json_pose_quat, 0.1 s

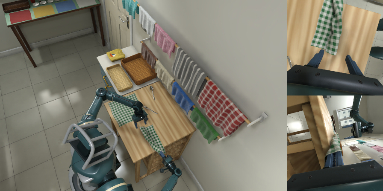R 485 -59 13, -13 99 0, -3 0 100, 4. L 448 174 89, 1 -26 -96, -100 0 -1, 70. Base. Camera 72 -460 1510, 30 50 -81, 88 -48 3
{"right": {"position": [0.485, -0.059, 0.013], "rotation": [0.038, 0.056, -0.706, -0.705], "gripper": 0.004}, "left": {"position": [0.448, 0.174, 0.089], "rotation": [0.090, 0.699, -0.702, 0.098], "gripper": 0.070}, "base": [0.000, 0.000, 0.000]}

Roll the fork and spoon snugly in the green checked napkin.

{"right": {"position": [0.482, -0.062, 0.008], "rotation": [0.046, 0.063, -0.706, -0.704], "gripper": 0.005}}
